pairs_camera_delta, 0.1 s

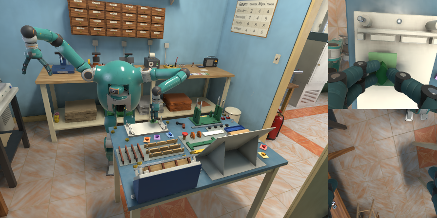R -786 -228 1174, -9 89 45, 98 0 19, 126, tips 0 -75 146, 12 74 147, -12 74 147. L -74 78 1466, -10 88 46, 37 46 -80, 10, tips 0 14 145, 12 -11 146, -12 -14 147. Base. Camera 805, 9 -89 -45

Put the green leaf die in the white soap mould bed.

R: position x=+0 y=+0 z=+0 | L: position x=+0 y=+3 z=+2 rotation rx=+0.1 ry=+0.5 rz=+0.8 grip=-10 thumb thumb_x=+0 thumb_y=-13 thumb_z=-5 index index_x=+0 index_y=+7 index_z=-2 middle middle_x=+0 middle_y=+11 middle_z=-4 | base forward=+0 left=+0 turn_left=+0.0
